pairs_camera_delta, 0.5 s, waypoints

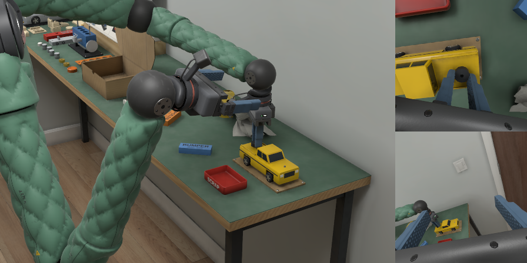R 76 -84 1323, 77 -8 63, 57 53 -63, 110. L 176 27 1943, -1 90 43, -17 -43 89, 22. Base. Camera 935, 0 -90 -43

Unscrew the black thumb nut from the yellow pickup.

R: position x=-1 y=+0 z=+0 rotation rx=-0.1 ry=+0.0 rz=+0.0 | L: position x=+0 y=-1 z=+0 rotation rx=+0.1 ry=-56.7 rz=-27.5 grip=-10 | base forward=+0 left=+0 turn_left=+0.0
